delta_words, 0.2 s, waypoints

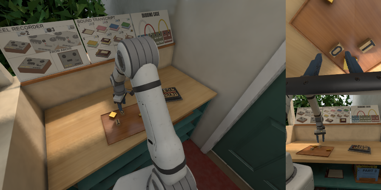R -142 615 556, 0 100 1, -24 1 -97, 54. Base. Camera 695, 0 68 73, 100 0 0

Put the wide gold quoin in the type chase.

R left 47 down 12 near 23 cw 4 tipleft 1 B500500500
